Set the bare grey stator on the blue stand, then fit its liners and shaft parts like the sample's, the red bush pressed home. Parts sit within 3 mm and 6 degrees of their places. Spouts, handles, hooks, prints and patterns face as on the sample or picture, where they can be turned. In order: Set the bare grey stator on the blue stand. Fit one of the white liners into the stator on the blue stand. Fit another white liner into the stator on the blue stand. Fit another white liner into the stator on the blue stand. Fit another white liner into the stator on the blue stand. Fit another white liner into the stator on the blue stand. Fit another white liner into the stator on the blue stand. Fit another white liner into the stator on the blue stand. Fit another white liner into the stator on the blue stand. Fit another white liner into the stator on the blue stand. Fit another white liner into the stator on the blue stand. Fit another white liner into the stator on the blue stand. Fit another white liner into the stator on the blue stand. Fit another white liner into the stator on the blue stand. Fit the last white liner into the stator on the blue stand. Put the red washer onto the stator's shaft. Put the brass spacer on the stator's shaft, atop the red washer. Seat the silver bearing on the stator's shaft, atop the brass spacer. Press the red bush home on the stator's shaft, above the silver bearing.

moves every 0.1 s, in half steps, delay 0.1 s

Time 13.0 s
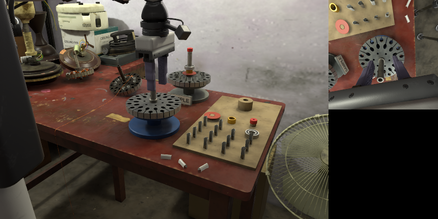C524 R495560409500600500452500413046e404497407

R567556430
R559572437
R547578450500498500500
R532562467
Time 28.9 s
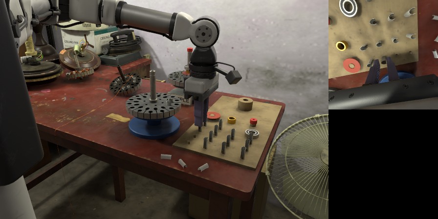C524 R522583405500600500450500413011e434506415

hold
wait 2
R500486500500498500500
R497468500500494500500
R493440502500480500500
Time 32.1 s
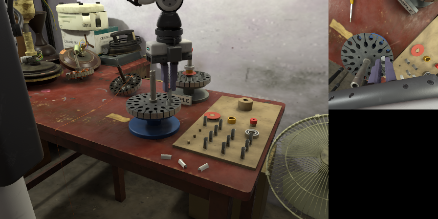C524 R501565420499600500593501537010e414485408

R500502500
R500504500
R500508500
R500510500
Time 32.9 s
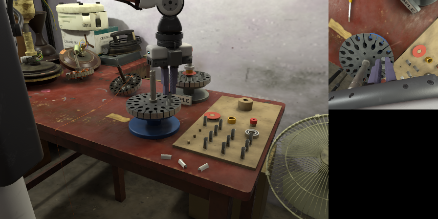C524 R501568420498600500593502537010e415486408

R500514500
R500514500
R500512500500500500512
hold
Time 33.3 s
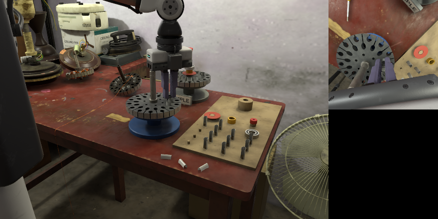C524 R501571420498600500593502537010e415487409

R500500500
hold
hold
hold
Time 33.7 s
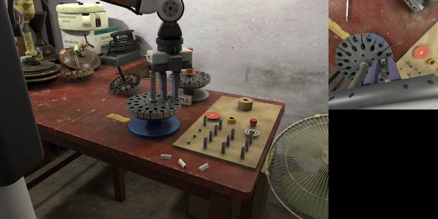C524 R501571420498600499593502537022e415487409

hold
hold
R503490500
R506482499500496500500
R522486494500484500500
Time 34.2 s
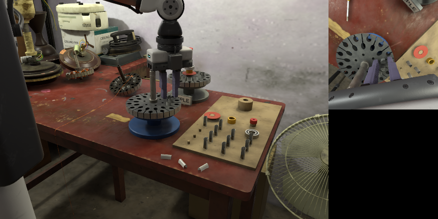C524 R501570420498600499593502537022e415487409

R541496488500468500500
R569508481500446500500
R588518475501432498500
R586538474501434498500
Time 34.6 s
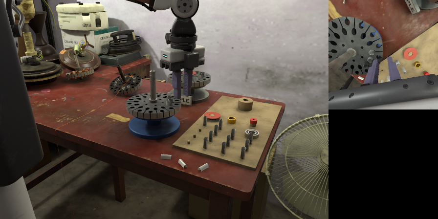C524 R512570417499600499578501563022e423486410

R573554479501444498500
R547550487501462498500
R525534493501480498500
R508518499500492500500
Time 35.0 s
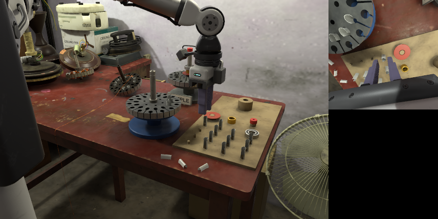C524 R525579413499600500551500586022e440489413

R503506500
hold
hold
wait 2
R499510502
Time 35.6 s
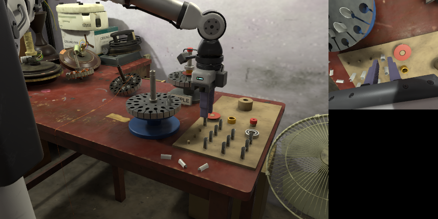C524 R526581413499600500550500587022e441490413

R497518500500500500486
R497516500
R500506500
hold
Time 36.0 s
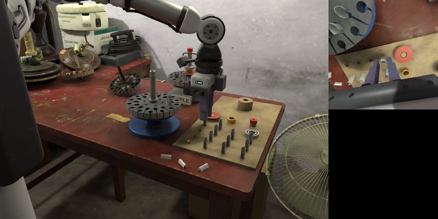C524 R526583413499600500550500587013e441492414

hold
hold
R498486499500502500500
R497468500500508500500e487490498
R493440502500522500500
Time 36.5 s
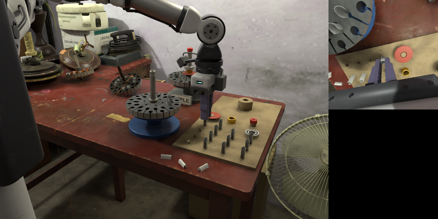C524 R526582413499600500550500587010e441491413

R489420504500540500500
R484420505500562500500
R477434508500578500500
R473460510500590500500
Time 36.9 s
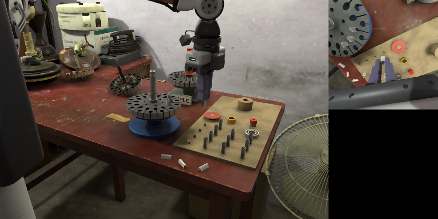C524 R523568414499600500572500569010e436485412

R472482511502596501500
R474496511502598501500
R473500513502598501500
R472500511500598500500
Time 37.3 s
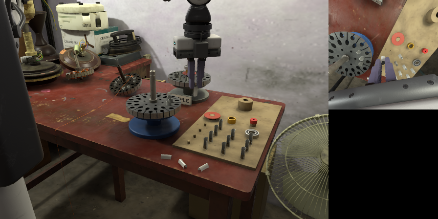C524 R518562416499600501600500508010e429486411

R472500511499598502500
R472500511500598500500
R473500513502598501500
R472502511502598501500
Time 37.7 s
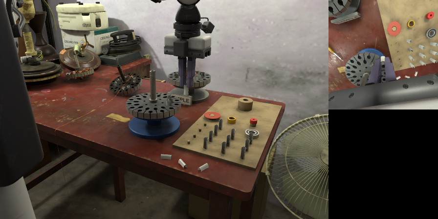C524 R512562418500600501580501440010e422490411

R473502510500600500500
R472500511500600500500
R472500511500598500500
R473500513500598500500
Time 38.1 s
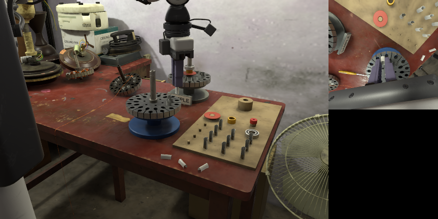C524 R506562421500600501520501402010e416494411

R474500511499596502500
R476502509500584503500
R480506507500568500500
R486510505500548500500
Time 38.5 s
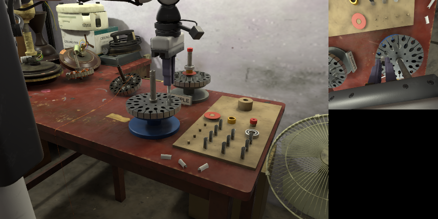C524 R500562423500600500454500411010e411497410

R492512504500530500500
R496512502500514500500
R499508502
R500506500
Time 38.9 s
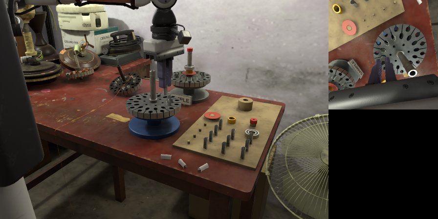C524 R498564424500600500433500426010e409499409

R500504500500500500500
hold
hold
hold
R500502500500502500500
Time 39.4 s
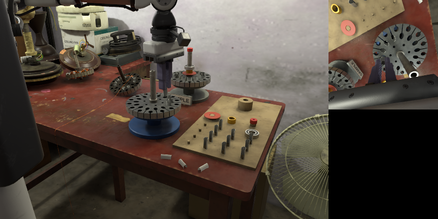C524 R498565424500600500433500426010e409500409

R500502500499502502500
R500504500
R500508500
R500512500
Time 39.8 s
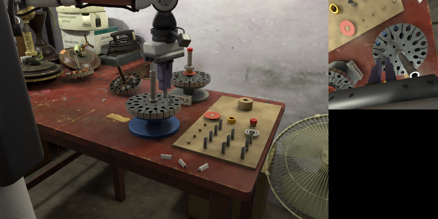C524 R498566424499600499432499427010e409500409

R500512500
R500512500
R500512500
R500514500
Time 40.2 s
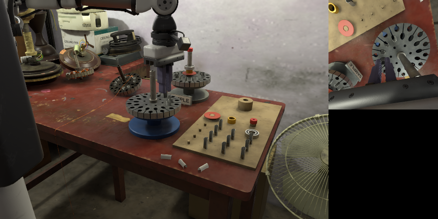C524 R498568424499600499432499427010e409501410

R500514500
R500514500
R500514500500500500512
hold
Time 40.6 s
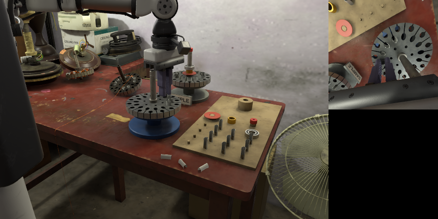C524 R498570424499600499432499427010e410502410

hold
R500500500
hold
hold
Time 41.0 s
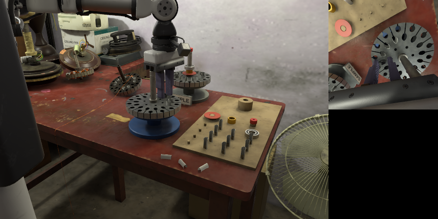C524 R498571424499600499432499427022e410503410

hold
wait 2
R502490501
R504484501
R514486491500498500500
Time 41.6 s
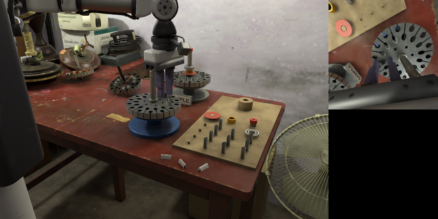C524 R498570424499600499432499427022e410502410

R528496476500494500500
R540500453500490500500
R544502433500488500500
R549504417500488500500
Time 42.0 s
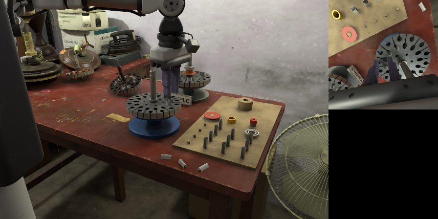C524 R504568419499600499435499424022e414501411

R551510408500486500500
R551522404500484500500
R549534407500486500500
R542544419500488500500
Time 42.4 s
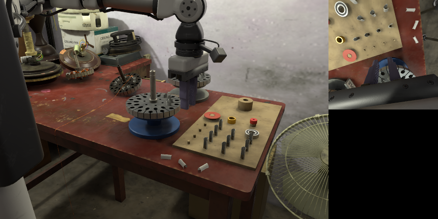C524 R514571400499600500443500418022e426500414

R534544433500490500500e560528507
R523534452501492498500
R514522471
R505510486498498499500
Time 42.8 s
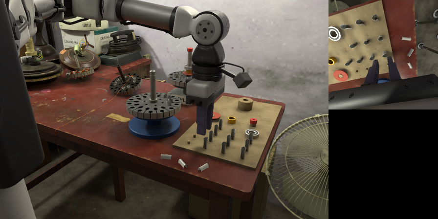C524 R522579385499600501450500414022e438505415

hold
R500500500
hold
R502502501
R500510503
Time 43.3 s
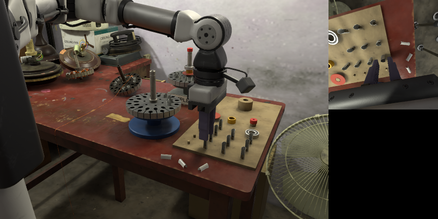C524 R523581383500600500451500413022e439506416

R500518503
R499514502
hold
hold
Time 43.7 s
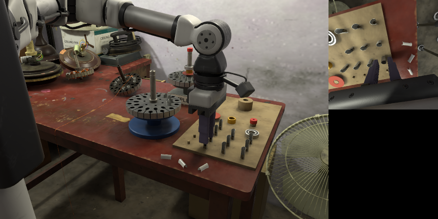C524 R523583384500600500450500413022e439507416

R500500500500500500487
hold
hold
hold
hold
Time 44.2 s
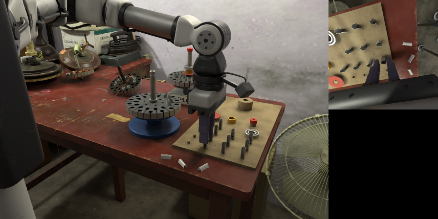C524 R523583384500600500450500413011e439507416

hold
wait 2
R500486500
R498468503500496500500
R487442510500484500500
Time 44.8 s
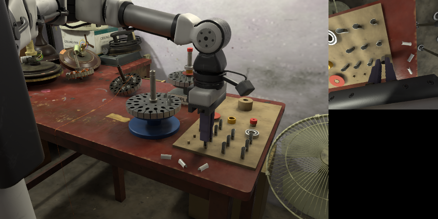C524 R522581384500600500451500413010e439507416

R476424519500470500500
R458426533502450501500
R446444547500430500500
R433468557500414500500
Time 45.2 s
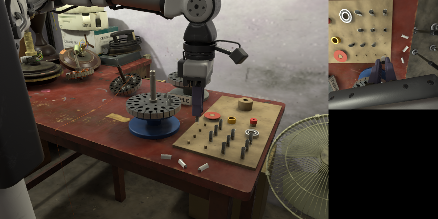C524 R516567390500600501477501403010e431498414

R428488564500408500500e411488479
R433498557500416500500e421496479
R444502548500428500500
R461504533500450500500
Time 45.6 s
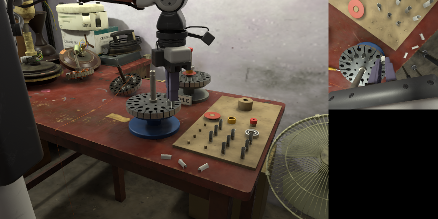C524 R502564402500600501539500408010e413495410

R477504521500470500500
R490504510500486500500
R498504503
R500504500
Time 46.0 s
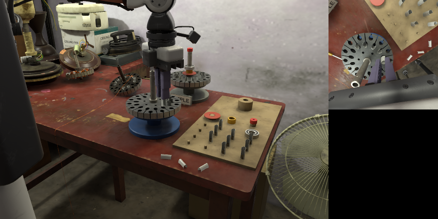C524 R497565406500600501557500418010e407494408

R500504500
hold
hold
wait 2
R500500500500500503500
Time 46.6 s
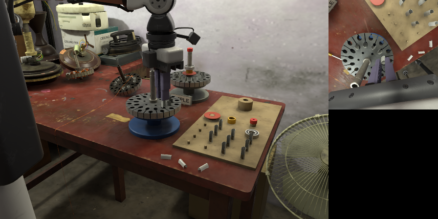C524 R497565406500600501557500418010e407495408

R500502500
R500506500
R500508500
R500510500
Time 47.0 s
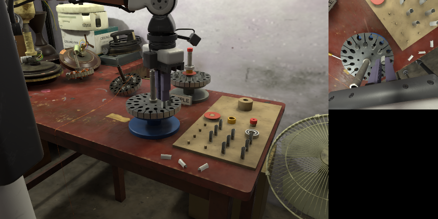C524 R497566406499600501557501418010e408495408

R500512500
R500512500
R500512500
R500514500
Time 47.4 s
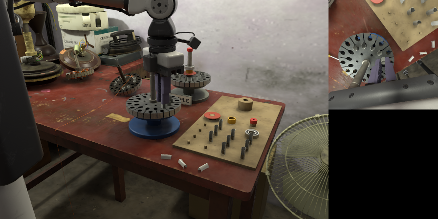C524 R497568406499600501557501418010e408496408

R502514501
R499514502
R499512502500500500512
hold
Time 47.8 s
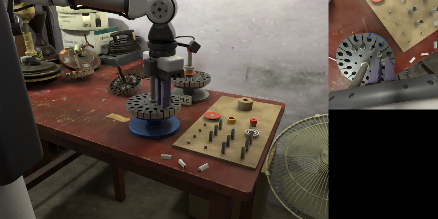C524 R497571406499600501557501418010e408497408

R500500500
hold
hold
hold
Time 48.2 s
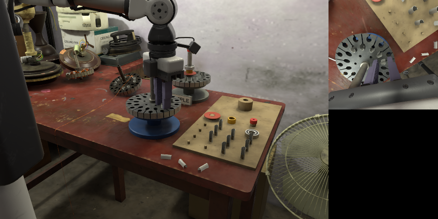C524 R497571406499600501557501418022e408497409

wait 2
R500490500
R504482498500504500500
R516486492500518500500
R531494485500532500500
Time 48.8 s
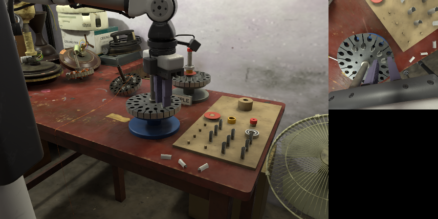C524 R497569406499600501556501417022e408496408

R551500475500552500500
R568504468500572500500
R580514462500586500500
R584528460500590500500
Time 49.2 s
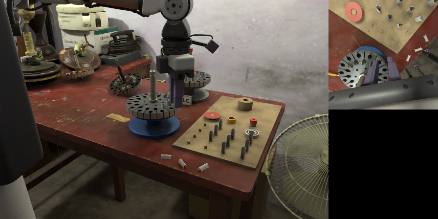C524 R507568401499600501522501402022e419497412

R577544463500584500500
R564552470498570499500
R544542481498548499500
R527526487500528500500
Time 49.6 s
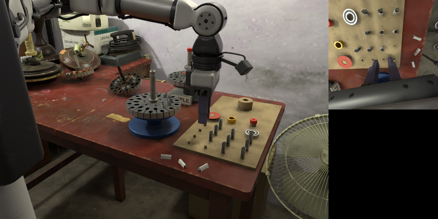C524 R523577393499600501463500407022e437503415

R512512494500514500500
hold
hold
hold
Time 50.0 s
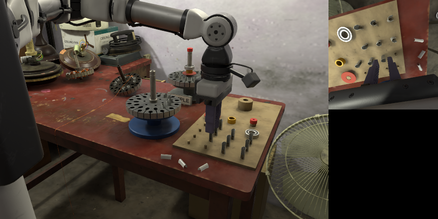C524 R527581391499600500450500413022e442505416

R499510502
R499520502500498500486
R499516502
hold
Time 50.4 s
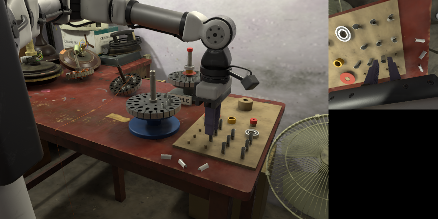C524 R527583392499600500451500413022e441506416

hold
hold
hold
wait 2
R500486500
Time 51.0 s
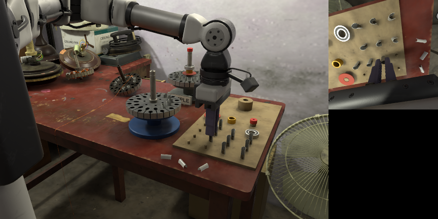C524 R527583392499600500451500413010e441507416

R497468500
R484440505500492500500
R468420509500482500500
R445420517500470500500
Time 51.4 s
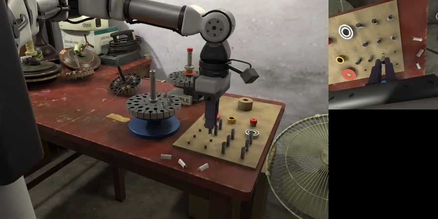C524 R525576392499600500453500412010e439503415

R425434524500458500500
R406460533500450500500
R399482535500444500500e389488472
R408496534499448502500e404500471
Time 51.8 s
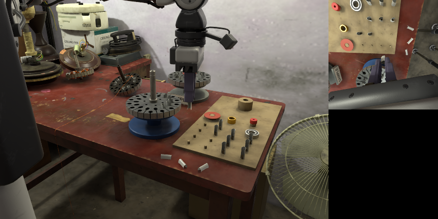C524 R510562398500600501480501402010e422494412

R423500527499458502500e420496471
R447506518500470500500e445498477
R467510511500482500500
R486514505500492500500
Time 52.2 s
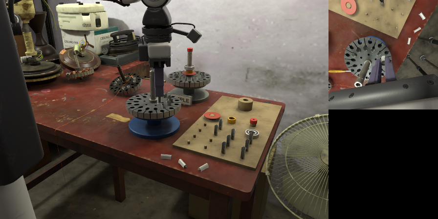C524 R494562403500600500512500401010e404494406

R496516502
R500512500
R500506500
hold
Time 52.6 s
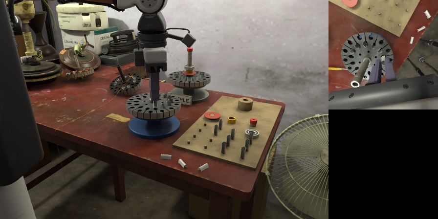C524 R492565404500600500515500401010e402495405

hold
hold
R500502500500500503500
hold
R502500501
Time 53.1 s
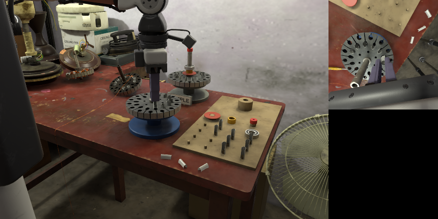C524 R492565404499600501515501401010e403495406

hold
R500500500499500502500
R500502500
R500504500
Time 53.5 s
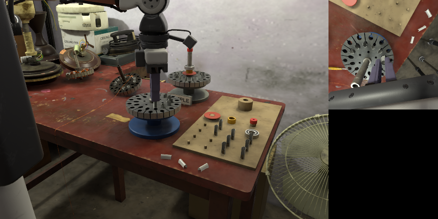C524 R492565404498600500515500401010e403495406

R500506500
R500508500
R500510500
R500512500
